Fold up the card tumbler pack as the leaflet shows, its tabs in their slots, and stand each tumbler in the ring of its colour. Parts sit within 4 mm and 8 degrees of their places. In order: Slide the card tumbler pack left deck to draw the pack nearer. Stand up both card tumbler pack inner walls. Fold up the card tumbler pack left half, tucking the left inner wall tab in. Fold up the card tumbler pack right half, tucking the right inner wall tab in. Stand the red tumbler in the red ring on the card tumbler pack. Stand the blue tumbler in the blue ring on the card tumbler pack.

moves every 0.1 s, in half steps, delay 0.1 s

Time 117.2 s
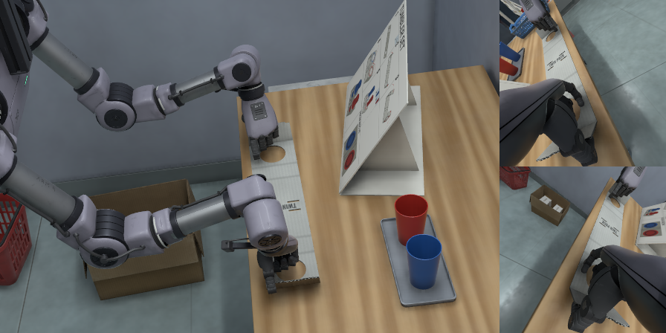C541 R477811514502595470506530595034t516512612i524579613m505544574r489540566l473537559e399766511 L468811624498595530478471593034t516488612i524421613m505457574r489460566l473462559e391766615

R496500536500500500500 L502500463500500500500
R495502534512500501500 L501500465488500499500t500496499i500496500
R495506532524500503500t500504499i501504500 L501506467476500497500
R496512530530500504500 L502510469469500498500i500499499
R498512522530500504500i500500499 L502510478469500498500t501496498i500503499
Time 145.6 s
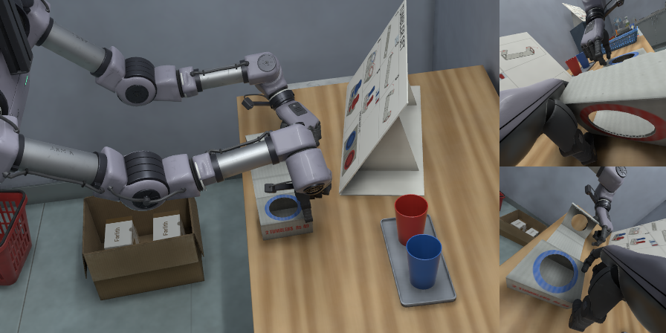C541 R498801556501600499504501600033t515513611i524580612m505544574r489540566l473537559e420745526 L495811607504593463435531569033t516486611i524420612m505457574r489460566l473462559e403756626

L499490489
Ri501508503 L498482491
Rt501500500 L499476489
L499474487t501499499
L501472482
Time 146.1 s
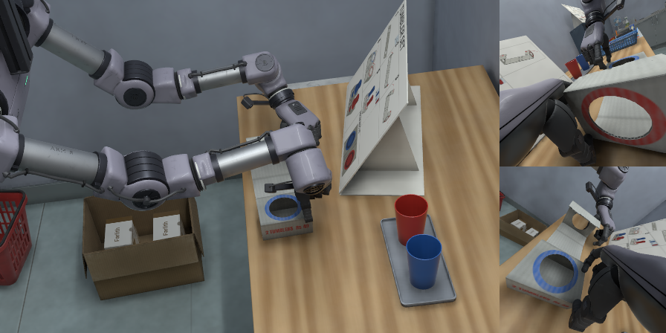C541 R498801556501600499504501600033t515513611i524579612m505544574r489540566l473537559e420745526 L496808605505593463435531569035t514488612i524420612m505457574r489460566l473462559e402757625

L500474477
L501476473t503498499
Ri501508504 L500486485t503497499
L498500508t503497499
L494522528
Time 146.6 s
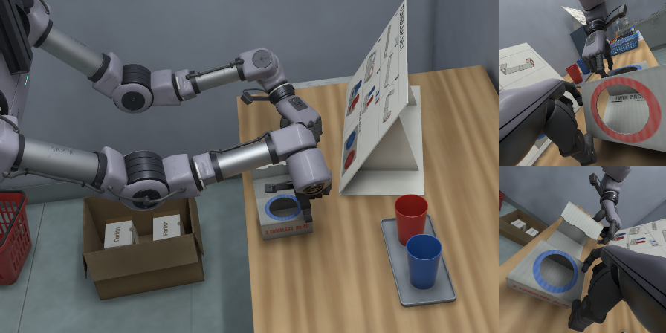C541 R498801556501600499504501600033t516513611i524580612m505544574r489540566l473537559e420745526 L496802602505593463435531569034t515487611i524420612m505457574r489460566l473462559e401758622

L493542533502498501500
L495540526504498501500
L494522513
Lt499501500
L498502501t499501501
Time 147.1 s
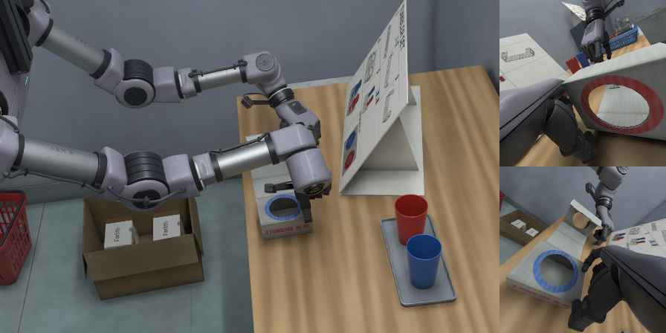C541 R498801556501600499504501600034t516513611i524580612m505544574r489540566l473537559e420745526 L495809607504593464434530569032t517485610i524420612m505457574r489460566l473462559e402757626

Lt499501501
hold
L498502501
L498508501
L497510495499500502500
L498504485498500501500
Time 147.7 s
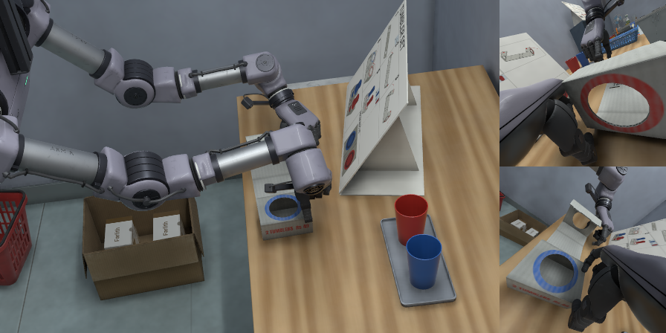C541 R498801556501600499504501600034t516513611i524580612m505544574r489540566l473537559e420745526 L495810607504593465434529569033t516487611i524420612m505457574r489460566l473462559e402757626

L500492479496500499500
L499482483498500499500
L500474485
L501470480
L501472473500502500500
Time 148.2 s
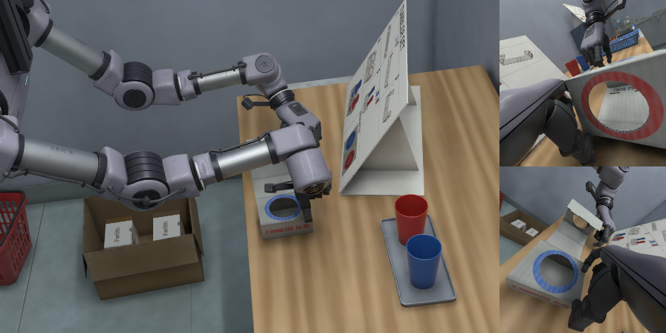C541 R498801556501600499504501600033t516513611i524579612m505544574r489540566l473537559e420745526 L496807603504593463434530569034t515488611i524420612m505457574r489460566l473462559e402758623

L499476466501506498500
L499478466495512495500t501498499
L495484474489522489500
L491488479487530486500
L490494483492532485500t502498499
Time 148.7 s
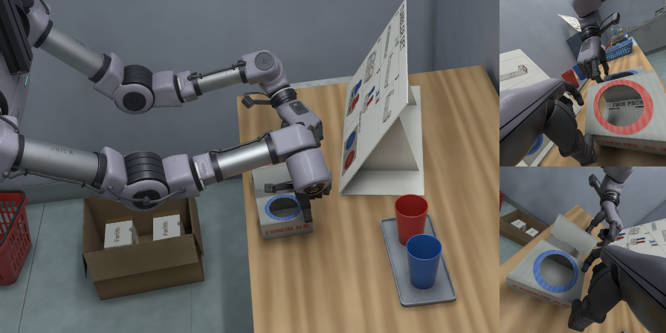C541 R498801556501600499504501600034t516513611i524580612m505544574r489540566l473537559e420745526 L496801595505591459442536573034t515488611i524420612m505457574r489460566l473462559e403757621

L492498485499528487500
L491502493508520492500t502498499
L492504500514516496500
L493504504516514496500
L494504500519514497500
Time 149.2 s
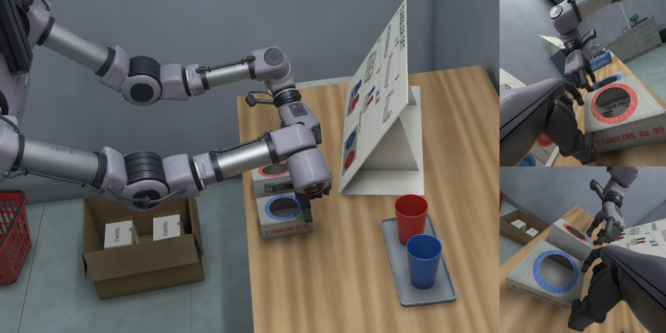C541 R498801556501600499504501600033t516513611i524580612m505544574r489540566l473537559e420745526 L494800593505591460464539585033t516486611i524420612m505457574r489460566l473462559e408752621

L493506494525516499500t500499500
L494506490521514500500
L495504495513506499500i500501500
Lt500499500
hold
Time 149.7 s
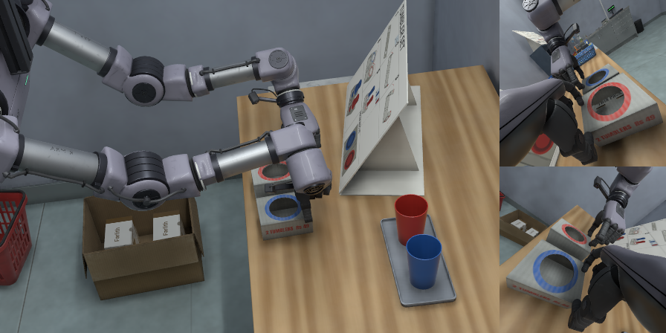C541 R498801556501600499504501600034t516513611i524580612m505544574r489540566l473537559e420745526 L494801593503597475475525593033t516486610i524420612m505457574r489460566l473462559e411750616

L498502501499500502500t500500501
hold
Lt499500501
hold
L496506499506500500500i500499501
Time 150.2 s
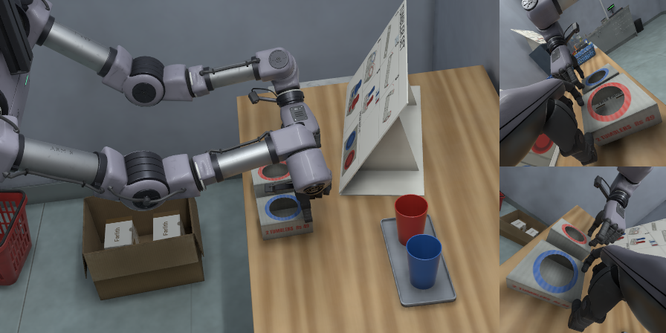C541 R498801556501600499504501600033t516513611i524580612m505544574r489540566l473537559e420745526 L494801593502597475475525594033t516487611i524421612m505457574r489460566l473462559e411750616

L496508499516500502500t500499500
L497508497520500503500
L499506498516500502500
L498506499512500501500
L496508501512500501500
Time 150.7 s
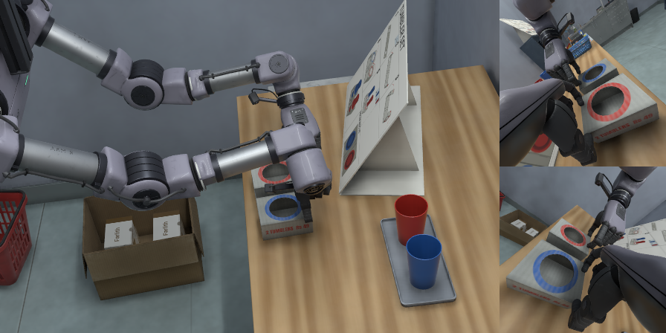C541 R498801556501600499504501600034t516513611i524580612m505544574r489540566l473537559e420745526 L493802593501599486474514596034t515487611i524420612m505457574r489460566l473462559e411750613

L496510501510500501500
hold
Lt501499499
Li500500501
hold
R493504494 L494496507
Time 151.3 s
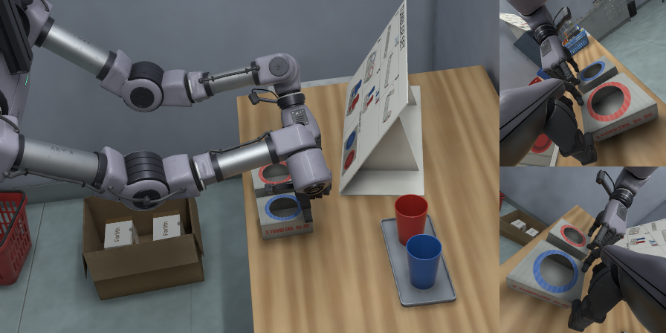C541 R498801556501600499504501600034t516513611i524580612m505544574r489540566l473537559e420745526 L494802593501600491475509596033t516487611i524420611m505457574r489460566l473462559e411750611

R493478488 L492470512t500499500i500501502
R502462457495502495500t500498503i501509505 L483456524503500497500t500500501i500501501
R522456406496506484500i500500502 L462460539506504487500
R536464365496508478500t500497504i500497502 L445476547507506481500i500500499
R535470352496508476500i500495500 L437484547507506481500
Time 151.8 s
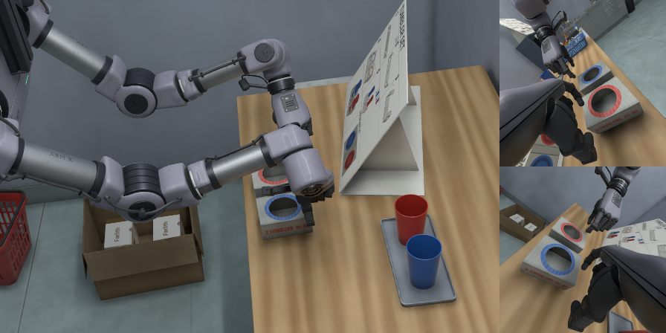C541 R500794543508600497507503600039t516511614i524588618m505544574r489540566l473537559e419749521 L488794599507600494476507597033t516486611i524421613m505457574r489460566l473462559e406755612

R537468351497508474500t500496505i500499503 L437482553507506481500
R537470359499508475500t499497504 L440480552508506479500
R538470355499508475500t499497504i500502503 L439482554508506479500
R536472356496508476500t500498504i500502504 L440484552507506481500
R537470352497510474500t500498504i500502504 L439482554507506481500
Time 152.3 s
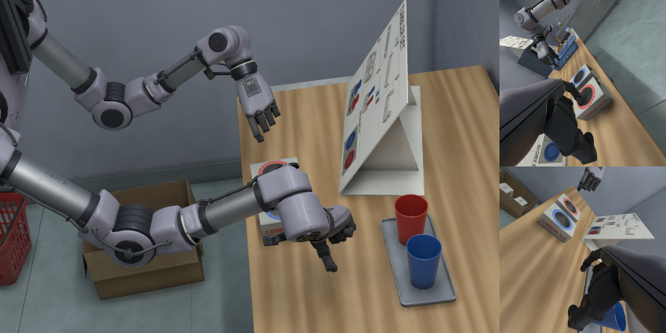C541 R510785504529595493515502599044t515506620i524587622m505544574r489540566l473537559e418752496 L473789613526597500482505598033t516486611i524421612m505457574r489460566l473462559e388768620

R537470359499508475500i500503503 L440482552507506481500
R536470356497508474500t500499502 L440482552508506479500
R538470357497510474500t500496501i500503501 L440484552508506479500
R528478392497508481500 L454488539506504485500
R513488446t500497500 L478494521
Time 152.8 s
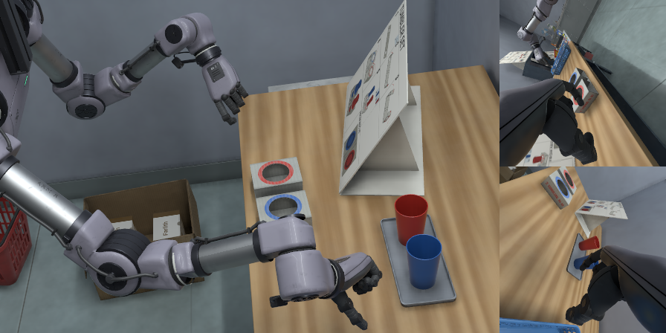C541 R521777466549586488523500597050t515502624i525592626m505544574r489540566l473537559e418744473 L458784627543590506487500599033t516486611i524421612m505457574r489460566l473462559e367772639

hold
L502500501
hold
hold
hold
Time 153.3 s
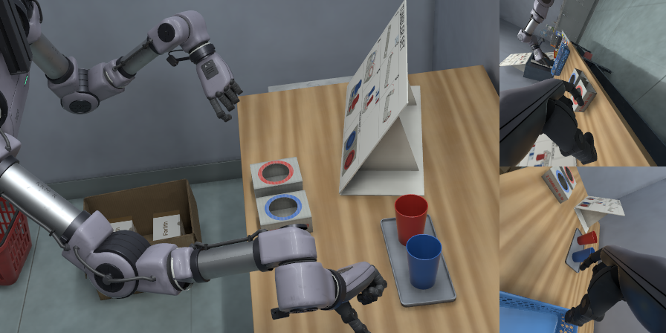C541 R522776463551585487524501597052t515500624i525592626m505544574r489540566l473537559e418741470 L456784628544590506488500599033t516486611i524421612m505457574r489460566l473462559e362771644

R501502502 L502500501
hold
hold
hold
B501500504
B503502516
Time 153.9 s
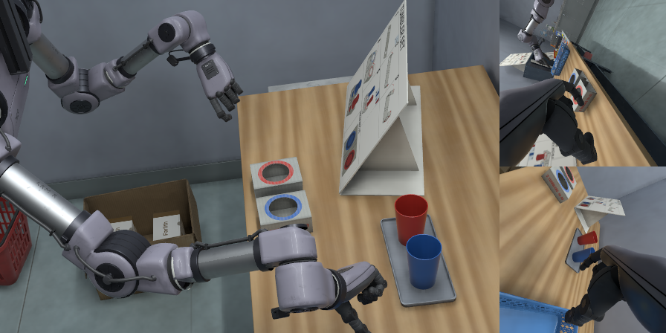C541 R522777463551585487524501597052t515500624i525592626m505544574r489540566l473537559e418741470 L456784628544590506488500599033t516486611i524421612m505457574r489460566l473462559e362771644

B506504533
B509506549
B510507562
B511508567
B511508568
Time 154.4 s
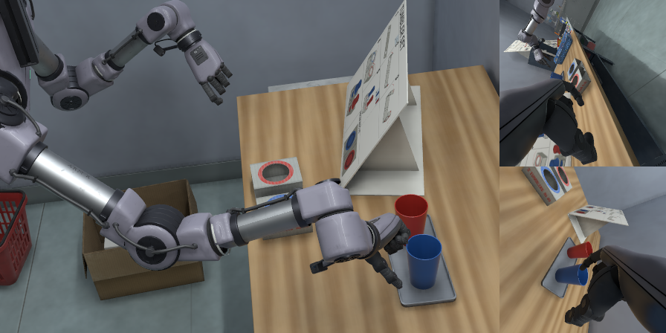C541 R539776496552585495508500600052t515500624i525592626m505544574r489540566l473537559e433741483 L448784649543589513472500596033t516486611i524421612m505457574r489460566l473462559e354771648

B511508564
B509506556
B507504540
B504503523
hold
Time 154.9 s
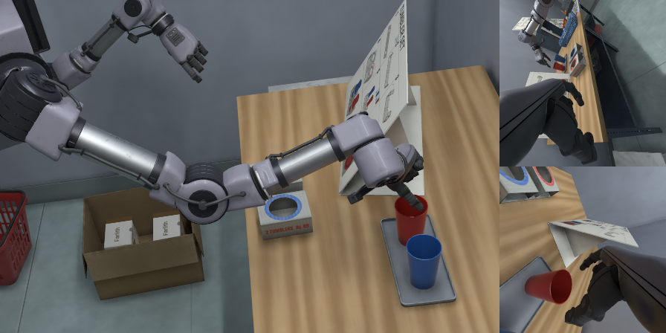C541 R551777540552585505489501599052t515500624i525592626m505544574r489540566l473537559e451741509 L432784672539590521454500589033t516486611i524421612m505457574r489460566l473462559e339771653

hold
hold
hold
hold
hold
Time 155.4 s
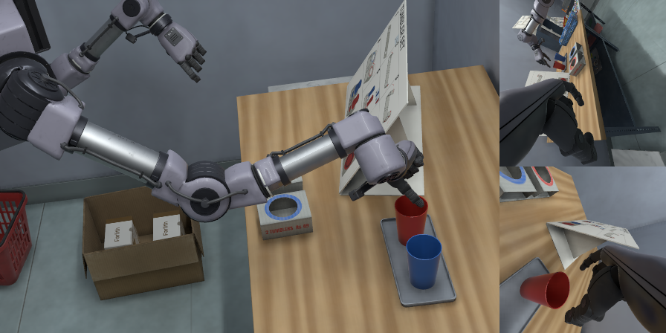C541 R551777541552585506488501599052t515500624i525592626m505544574r489540566l473537559e452741510 L432784672539590521453500588033t516486611i524421612m505457574r489460566l473462559e338771653

L500500500
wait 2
Ri500501500
Rt500497500i500504500m500500509
Rt500493500i501508500m500510531
Rt500490499i501508499m500538546
Rt500491498i501508498m500553538
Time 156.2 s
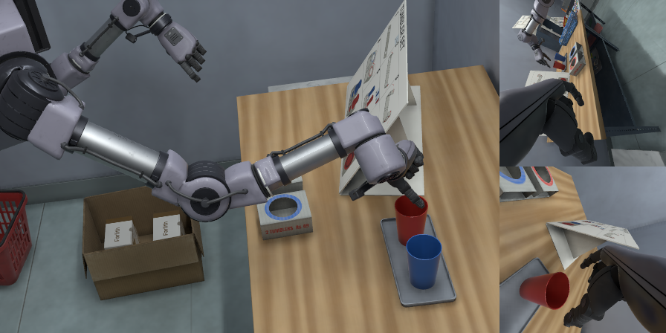C541 R551777541552585506488501599063t515495624i525599626m505548597r489540566l473537559e452741511 L432784672539590521453500588033t516486611i524421612m505457574r489460566l473462559e338771653

Rm500549518
Rm500526502
Rm500512499
hold
hold
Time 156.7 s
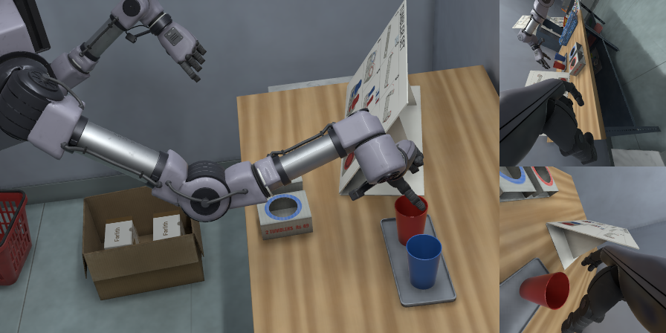C541 R551777541552585506488501599096t514488623i526605624m505605625r489540566l473537559e452741511 L432784672539590521453500588033t516486611i524421612m505457574r489460566l473462559e338771653

hold
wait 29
R497522489500502500500t501507502i499495501m500498500
R495542480t501508502i499492501m500494500
R495552482500502500500t500507501
R498548493t500505500i500495500m500494500
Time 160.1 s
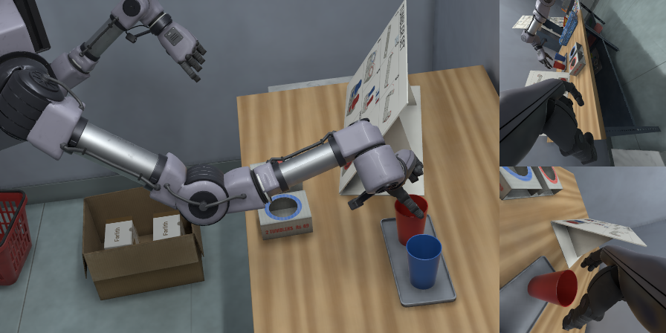C541 R551782538552585505489501599091t515494624i525599625m505602625r489540566l473537559e451742509 L432784672539590521453500588033t516486611i524421612m505457574r489460566l473462559e338771653

R500546500t500505500i500496500m500494500
R499540502m500494500
R500526500t500505501i500497501m500498501
R500508500500500500500t500501500i500499500m500498500
hold
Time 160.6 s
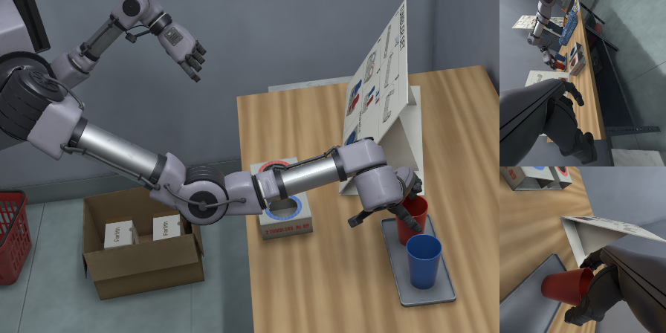C541 R550792538552585505489500599077t515501625i525593626m505595625r489540566l473537559e451743511 L432784672539590521453500588033t516486611i524421612m505457574r489460566l473462559e338771653

R500498500t499500500
Rt500504500i500496500m500496500
Rt500508500i499493500m500493500
Rt500510500i499490500m500490500
Rt500504500i499495500m500495500
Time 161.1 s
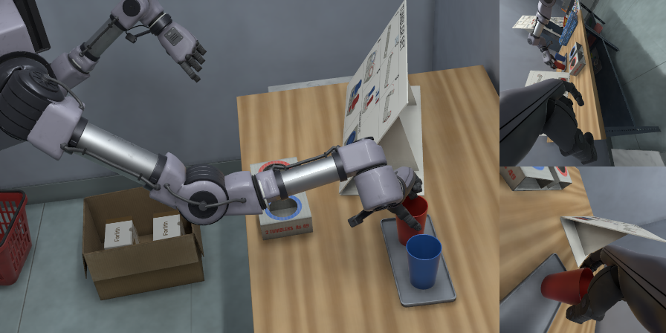C541 R550792538552585505489500599066t515507624i524587625m505588625r489540566l473537559e451743511 L432784672539590521453500588033t516486611i524421612m505457574r489460566l473462559e338771653

Rt500504500i500495500m500495500
Rt500502500i500499500m500499500
Rt500508500i500496500m500497500r500500498l500500499
Rt501513499i500494500m500495499r500500497l500500497
Rt501515499i499493500m500494499r500500497
Rt501515499i499491500m500492499r500500497l500500498
Rr500500497l500500498
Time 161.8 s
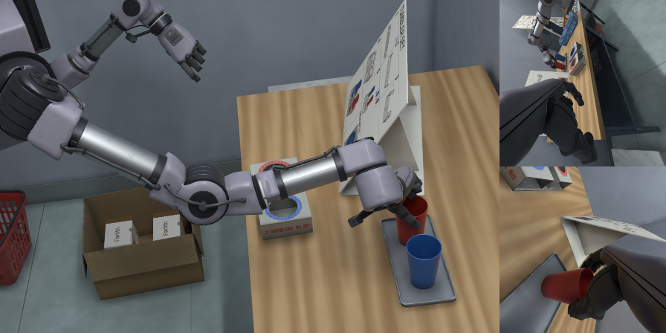C541 R550792538552585505489500599058t515511624i524584625m505584625r489540563l473537556e451743511 L432784672539590521453500588033t516486611i524421612m505457574r489460566l473462559e338771653

Rr500500497l500500498
Rr500500497l500500498
hold
Rr500501497l500501498
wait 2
R501498498r500501499l500501499
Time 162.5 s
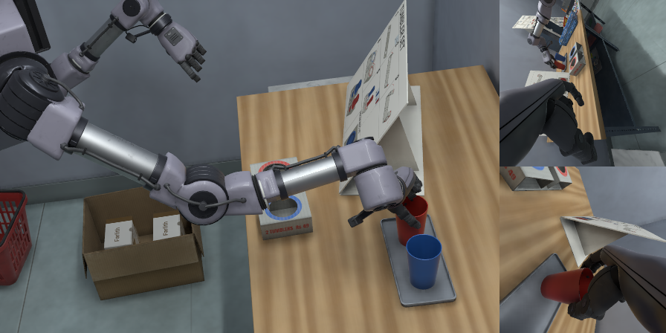C541 R550792538552585505489500599058t515510625i524583626m505583625r488541557l473538553e451743511 L432784672539590521453500588033t516486611i524421612m505457574r489460566l473462559e338771653

hold
hold
R500500500r500501500l500501499
hold
R500482500
R498446501
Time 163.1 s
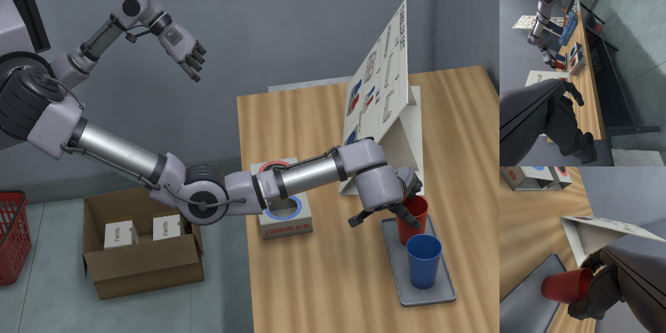C541 R550791538552585505489500599058t515510625i524583626m505583625r488543556l472540551e451743510 L432784672539590521453500588033t516486611i524421612m505457574r489460566l473462559e338771653

R484424506500498500500
R458430515500496500500
R431454524500492500500
R410480531502488501500
R399496536501488502500
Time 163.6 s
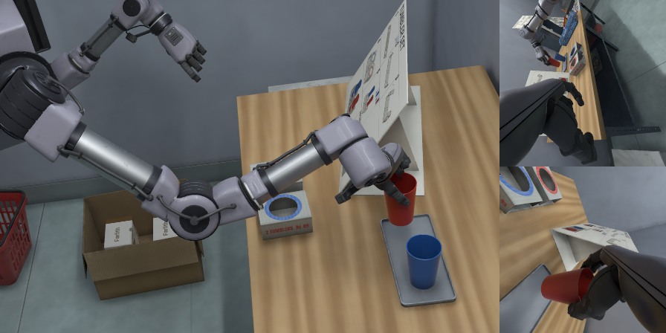C541 R543776540553585506487501599058t515510625i524583626m505583625r488543556l472540551e445748504 L432784672539590521453500588033t516486611i524421612m505457574r489460566l473462559e338771653

R394502537501488502500
R396504538499488502500
R400504539500486500500
R400504545502484501500
R403506552501484502500
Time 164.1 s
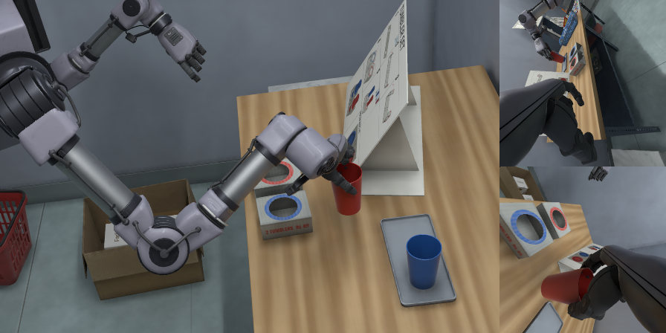C541 R516776550552585511476501597058t515510625i524583626m505583625r488543556l472540551e429760495 L432784672539590521453500588033t516486611i524421612m505457574r489460566l473462559e338771653

R409504560501482502500
R418504571501480502500
R424504581501476502500
R435504586500476500500
R440502589500474500500
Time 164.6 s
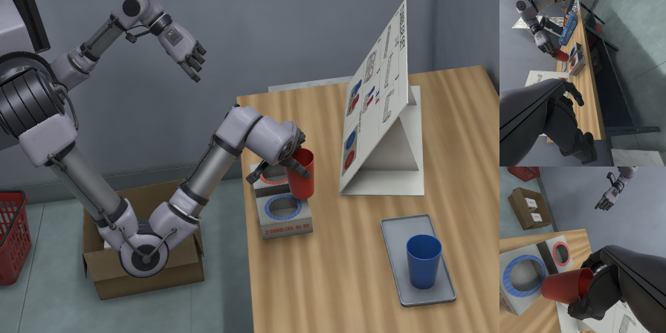C541 R493777567548585521460500592058t515510625i524583626m505583625r488543556l472540551e416770507 L432784672539590521453499588033t516486611i524421612m505457574r489460566l473462559e338771653

R443504592499474502500
R457502573499480502500
R480500536500490500500
hold
hold
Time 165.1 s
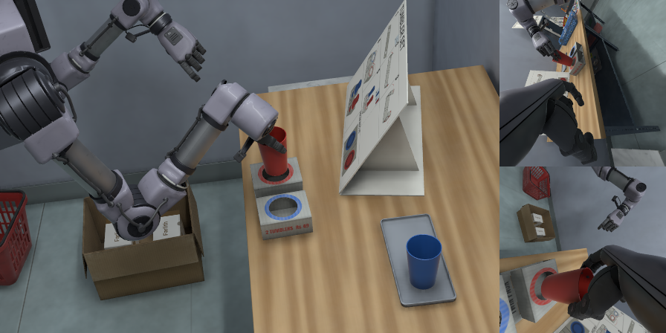C541 R480777587544585529444500583058t515510625i524583626m505583625r488543556l472540551e409773533 L431784673539590521453499588033t516486611i524421612m505457574r489460566l473462559e338771653

hold
R498526501
R498550501
R496562499499500502500
R498556499
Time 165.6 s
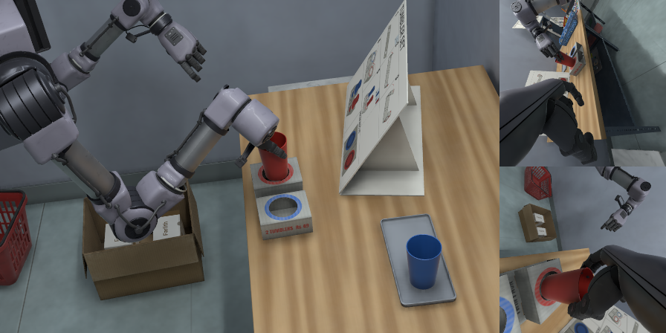C541 R480783587544585529444500583058t515510625i524583626m505583625r488543556l472540551e407773532 L432784672539590521453500588033t516486611i524421612m505457574r489460566l473462559e338771653

R500546500
R500532500t501511499i500494499m500495499
R500516500t500504500i500498500m500498500
Rt501500500i500501500m500501500
Rt501499500
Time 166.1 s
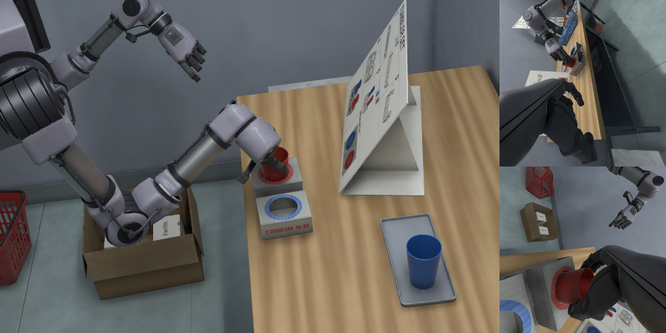C541 R480792587543585529444500583058t514510624i524583625m505583625r488543556l472540551e404774531 L432784672539590521453500588033t516486611i524421612m505457574r489460566l473462559e338771653

R498504499500500500500i500501500m500501500
Rt500499500i500501500m500501500
Rt500497500i500503500m500503500
R500498500t500493500i501506500m500506500r500499503l500499502
Rt500493500i501507500m500507500r500498506l501498505
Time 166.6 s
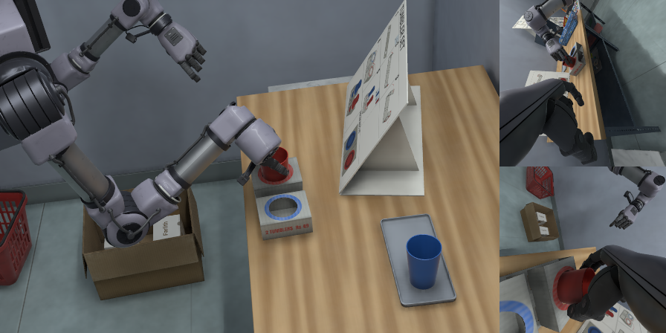C541 R480793587543585529444500583063t515508624i524586626m505586625r488543556l472540551e403775531 L432784672539590521453500588033t516486611i524421612m505457574r489460566l473462559e338771653

Rr500498507l501498506
Rr500499505l500499505
Rr500499504l500500503
Rl500500502
hold
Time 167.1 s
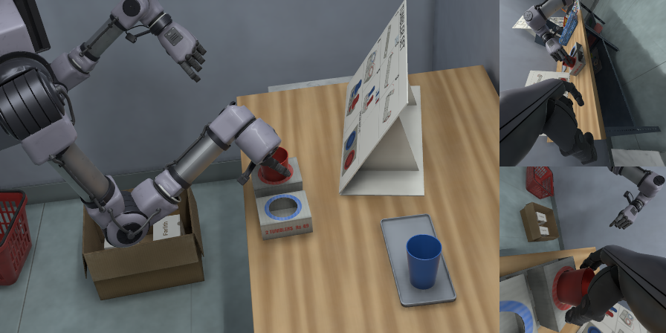C541 R480793587543585529444500583077t515501624i525593626m505592625r489540565l473538558e403774531 L432784672539590521453500588033t516486611i524421612m505457574r489460566l473462559e338771653

Rl500500501
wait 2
R500456500
R506416493500502500500t500499500i500501500m500501500
R531422471500508500500
R555452445500514500500i500501500m500502500
R568480426500518500500
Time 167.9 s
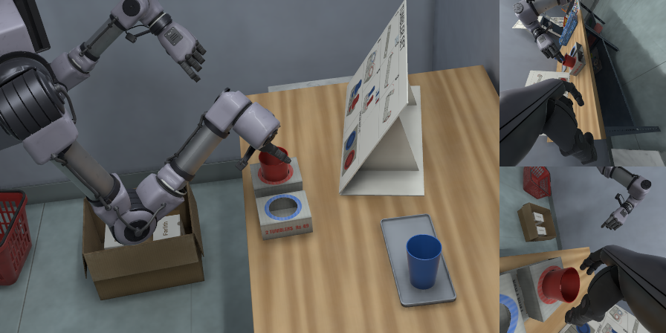C541 R482781584544585528446500584078t514500624i525593626m505593625r489540566l473538559e409773529 L432784673539590521453500588033t516486611i524421612m505457574r489460566l473462559e338771653

R572496418500518500500t501499500i500501500m500502500
R577502418500520500500i500501500m500501500
R578504420501520498500t500498500i500502500m500501500
R579502418501520498500m500501500
R577502418501520498500t500498500i500502500m500502500
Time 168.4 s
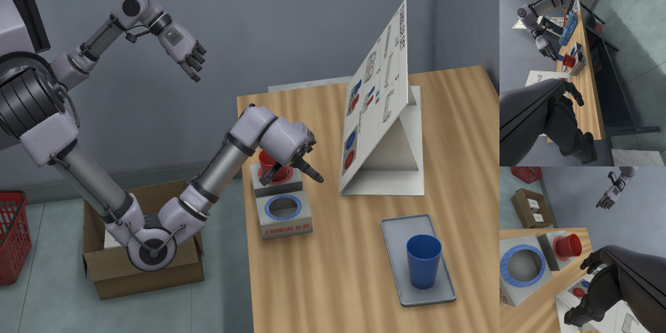C541 R502779564548585520461500592081t515499624i525595626m505595625r489540566l473538559e422766504 L432784672539590521453500588033t516486611i524421612m505457574r489460566l473462559e338771653

R576502419500520500500t500499500i500501500
R576504419500522500500t500499500i500501500
R576502419501522498500m500501500
R577504418501520498500t500499500i500501500m500501500
R577502418501520498500m500501500
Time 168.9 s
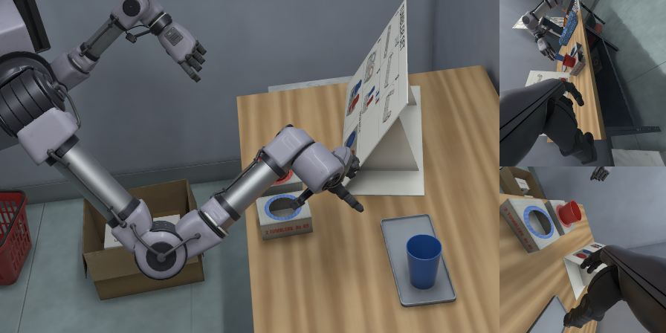C541 R522779542551585511479500598086t515496624i525597626m505597625r489540566l473538559e431756490 L432784672539590521453500588033t516486611i524421612m505457574r489460566l473462559e338771653

R577502418498520499500t500498500i500501500m500502500
R576504421498520499500t500499500i500501500
R576504421498520499500t500499500i500501500
R576502421499522498500i500501500m500501500
R570502426499520498500
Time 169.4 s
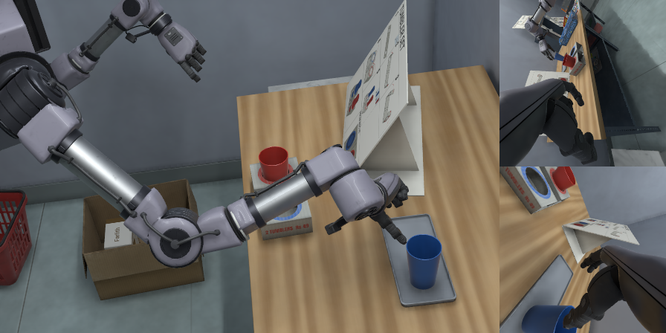C541 R543780520552585502497500600089t515494624i525599626m505599625r489540566l473538559e441746489 L432784672539590521453500588033t516486611i524421612m505457574r489460566l473462559e338771653

R546502453498512499500
R516500486498504499500
hold
hold
R500500500
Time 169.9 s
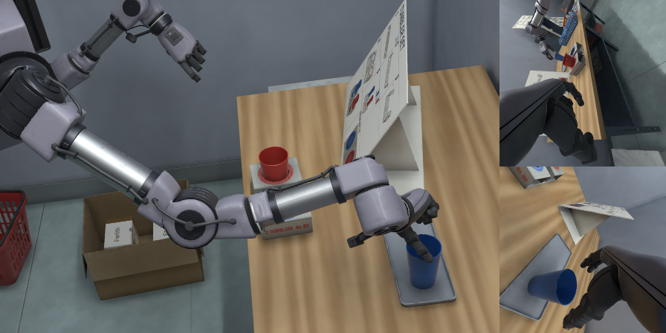C541 R552780509552585497506500600090t515494624i525600626m505600625r489540566l473538559e448739492 L432784672539590521453500588033t516486611i524421612m505457574r489460566l473462559e338771653

hold
R500516500t500502500i500497500m500497500
R499542502t500505501i500498500m500498500
R499556502t500501500m500499500
R499552502t500503500i500498500m500497500
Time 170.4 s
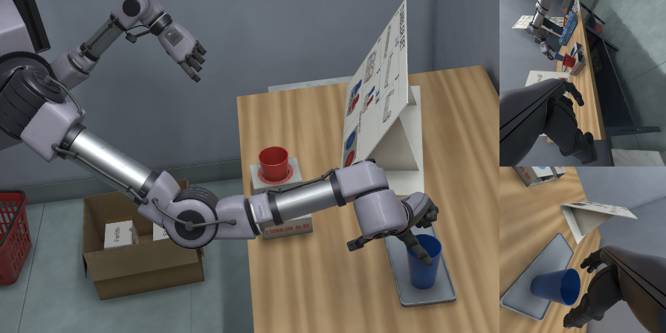C541 R552784509553585496506500600086t515496625i525597626m505598625r489540566l473538559e448740493 L432784672539590521453500588033t516486611i524421612m505457574r489460566l473462559e338771653

R500534500t500501500i500499500m500499500
Rt500507501i500496500m500496500r500500499l500500499
Rt500501500i500498500r500500501l500499500
Rt500502500i500499500m500498500r500500501l500499500
Rt500506500i500497500m500496500r500501498l500500499
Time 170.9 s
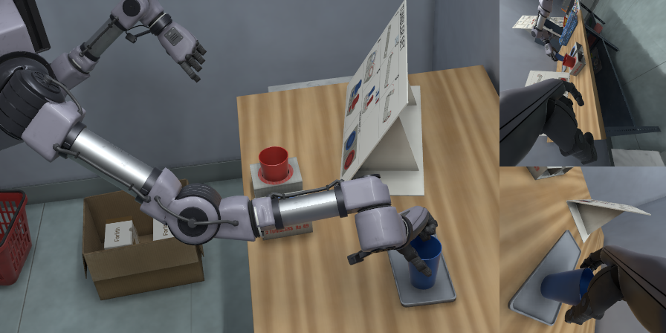C541 R552792509553585496506500600078t515501625i525594626m505594625r489540566l473537559e449740496 L432784672539590521453500588033t516486611i524421612m505457574r489460566l473462559e338771653

Rt500500499i500498500m500497500r500501500l500501500
Rt500502499i500495500m500494500
Rt500503500i499493500m500493500r500499501l500500501
Rt500508500i499490500m500495500
Rt500505500i500496500m500495500
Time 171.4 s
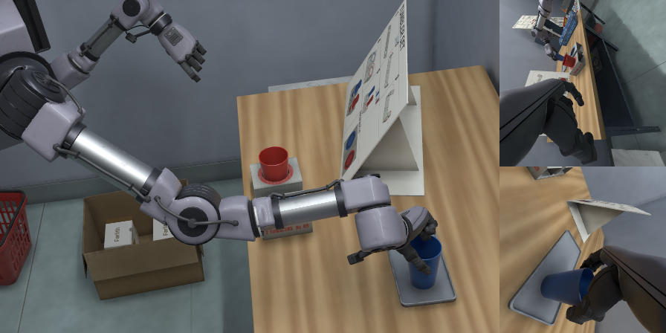C541 R552792509553585496506500600065t515506624i524586626m505586625r489540566l473538559e449740496 L432784672539590521453500588033t516486611i524421612m505457574r489460566l473462559e338771653

Rt500504500i500496500m500495500
Ri500498500m500498500
Rt501509500i500495500m500497500r500501498l500500498
Rt501515499i500494499m500495499r500500497
Rr500500497l500500497
Rt501515499i499491500m500492499r500500497
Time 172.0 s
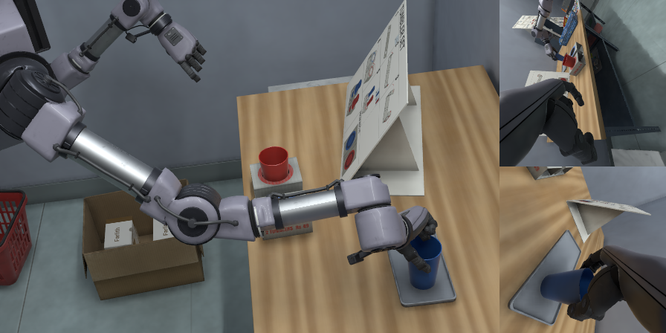C541 R552792509553585496506500600059t515509624i524584625m505583625r489540563l473538558e449740496 L432784672539590521453500588033t516486611i524421612m505457574r489460566l473462559e338771653

Ri499491500r500500497l500500498
Rr500500497l500500498
Rr500501497l500500498
R500482500
R499448502r500501498l500501498
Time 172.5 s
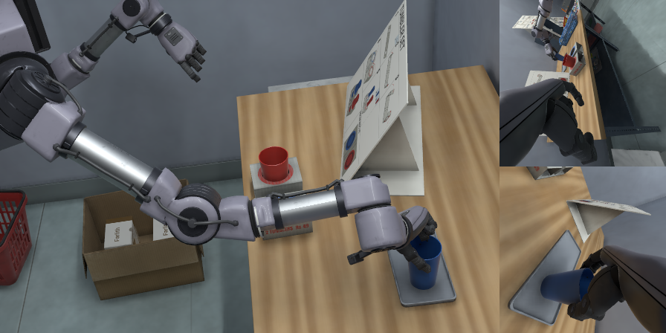C541 R552792509553585496506500600058t515509624i524583626m505583625r488541559l473538554e449740496 L432784672539590521453500588033t516486611i524421612m505457574r489460566l473462559e338771653

R490428507500498500500
R469430521500494500500r500501498l500501498
R444450538502490501500
R425476552502488501500
R417498558499486502500r500501499l500501499
